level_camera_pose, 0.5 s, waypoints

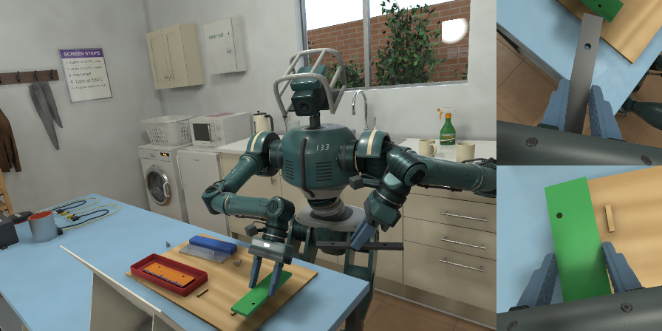R -25 533 794, -35 83 -44, -78 0 63, 52. L 216 412 763, -52 84 13, 25 0 97, 23. Base. Camera 599, -3 25 97, 99 11 0
R494633449465583456422500563052 L554603441448584513525500597023 B500500500

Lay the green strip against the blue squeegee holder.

R488630453498583445400500504039 L554603441448584513525500597010
